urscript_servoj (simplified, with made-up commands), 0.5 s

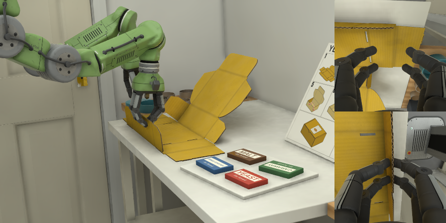R joints -20 -9 57 55 128 141 -34, 452 -46 62, -13 1 -99, -99 0 13, 0, tips 19 -5 144, 18 7 145, -18 7 145, -18 -5 144. L joints -1 -10 46 80 127 140 38, 499 187 99, 11 -2 -99, -1 100 -2, 51, tips 18 35 146, 18 -32 146, -18 -31 146, -18 32 146. Torso joints 796. Base. Camera 11 -1593 467, 30 92 -23, 94 -33 -7
right: servoj([-0.3568, -0.1503, 0.9899, 0.9521, 2.2403, 2.4613, -0.5852])
right: rq_move(255)
right: set_thumb([0.019, -0.005, 0.144])
right: set_index([0.018, 0.007, 0.145])
right: set_middle([-0.018, 0.007, 0.145])
right: set_ring([-0.018, -0.005, 0.144])
left: servoj([-0.0193, -0.1741, 0.7996, 1.3885, 2.2116, 2.4456, 0.6613])
left: rq_move(152)
left: set_thumb([0.018, 0.035, 0.146])
left: set_index([0.018, -0.032, 0.146])
left: set_middle([-0.018, -0.031, 0.146])
left: set_ring([-0.018, 0.032, 0.146])
set_torso([0.796])
set_base([0.000, 0.000, 0.0000])

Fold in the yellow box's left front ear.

right: servoj([-0.3557, -0.1265, 0.9325, 0.9749, 2.2425, 2.4589, -0.5838])
right: set_thumb([0.019, 0.012, 0.135])
right: set_index([0.018, -0.024, 0.125])
right: set_middle([-0.018, -0.026, 0.121])
right: set_ring([-0.018, 0.019, 0.131])
left: servoj([0.1297, -0.4653, 0.9038, 1.5146, 2.2176, 2.5493, 0.4706])
left: rq_move(125)
left: set_thumb([0.018, 0.040, 0.147])
left: set_index([0.018, -0.040, 0.147])
left: set_middle([-0.018, -0.040, 0.147])
left: set_ring([-0.018, 0.041, 0.147])
set_torso([0.798])
set_base([0.000, 0.000, 0.0001])
